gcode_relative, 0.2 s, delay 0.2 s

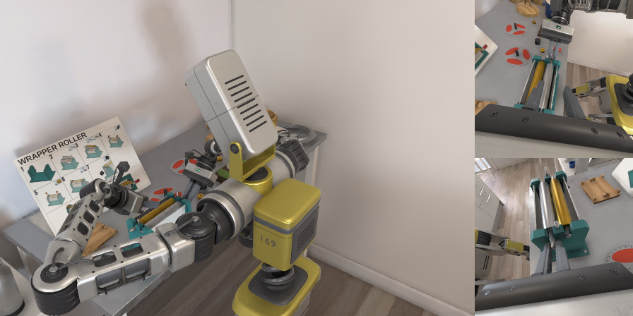R 353 -62 965, 0 77 -64, 100 0 0, 9. L 338 109 1067, 0 -79 -61, -100 0 0, 38. Base. Camera -452 732 1794, 51 -69 -51, -81 -59 -1

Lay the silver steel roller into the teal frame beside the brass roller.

T1 G91 G1 X0.0 Y0.0 Z0.0 A0.0 B0.0 C0.0 S24.2
